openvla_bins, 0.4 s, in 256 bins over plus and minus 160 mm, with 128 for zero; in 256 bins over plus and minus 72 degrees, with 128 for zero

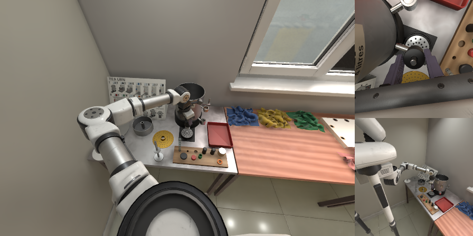R 67 15 784, 21 57 79, 45 66 -60, 39. Base. Camera 744, 0 -67 -74

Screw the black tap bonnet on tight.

128 128 128 128 111 109 125 128 128 128
